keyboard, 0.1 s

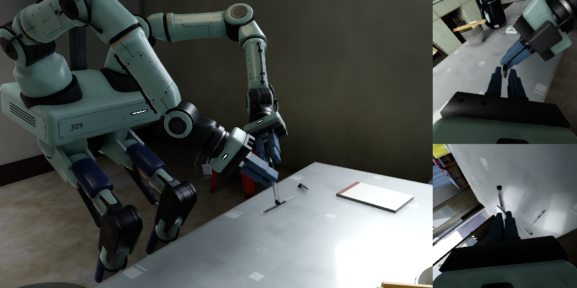R 99 309 789, 81 59 -6, -53 77 36, 8. L 108 286 850, 0 41 -91, -89 42 19, 18. Camera 419, -1 28 96, 100 5 0

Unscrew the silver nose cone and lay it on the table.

R> x8 L> e5 l10
